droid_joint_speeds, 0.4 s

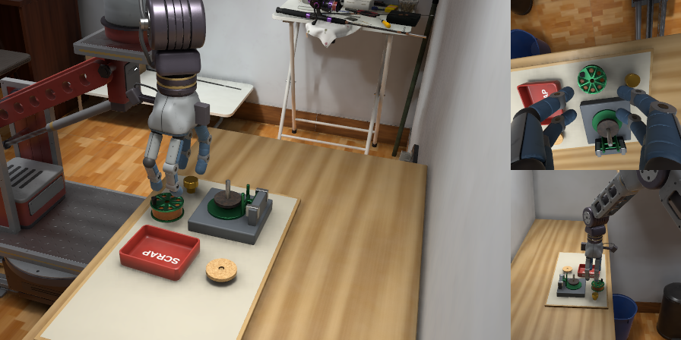R joints 57 50 85 0 45 -140, 615 -542 89, 0 -1 -100, 11 99 -1, 60, tips 19 -38 147, 18 38 147, -18 38 147, -18 -38 147. Torso joints 450. Base. Camera 942 -1257 561, -23 83 -51, 96 29 4

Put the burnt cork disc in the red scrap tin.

[-0.21, 0.06, -0.32, 0.02, 0.26, -0.03, 0.52, 0.000, 0.000, 0.000, 0.000, 0.000, 0.000, 0.000, 0.000, 0.000, 0.000, 0.000, 0.000, 0.000, 0.000, 0.000, 0.000]
